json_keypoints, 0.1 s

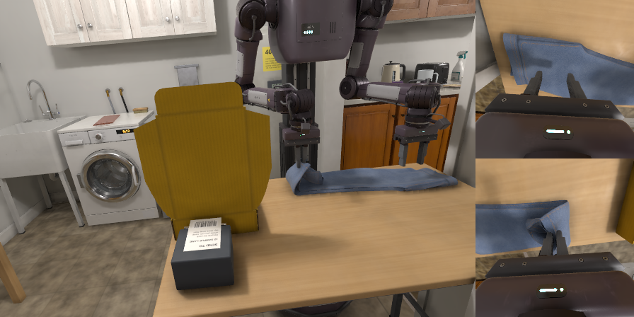R 312 -126 91, 0 0 -100, -8 -100 0, 6. L 364 227 75, 0 0 -100, -1 -100 0, 50. Base. Camera 1115 -391 436, -93 7 -35, 10 99 -8
{"right": {"points": [311.9, -126.1, 210.7, 313.0, -112.6, 90.8, 310.9, -138.8, 90.7]}, "left": {"points": [363.5, 227.4, 195.4, 363.4, 192.5, 75.4, 364.3, 262.5, 75.4]}, "base": [0.0, 0.0, 0.000]}

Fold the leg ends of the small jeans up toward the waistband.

{"right": {"points": [310.1, -147.7, 207.2, 310.9, -134.1, 87.3, 309.2, -160.6, 87.2]}, "left": {"points": [363.4, 227.3, 195.4, 363.2, 192.4, 75.4, 364.2, 262.3, 75.4]}, "base": [-0.1, -0.1, 0.000]}
